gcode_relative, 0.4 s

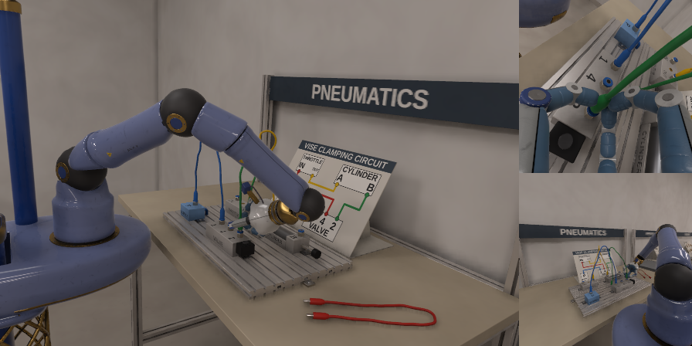R 415 -159 95, -15 88 -45, 99 16 0, 9, tips 0 -17 132, 9 7 128, -5 8 130. Base. Camera -83 -972 461, 55 81 -23, 83 -55 6

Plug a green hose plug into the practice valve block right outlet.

G91 G1 X0.6 Y0.1 Z-3.4 A0.0 B0.0 C0.0 S0.0
M100 (index) 0.2 0.5 1.2
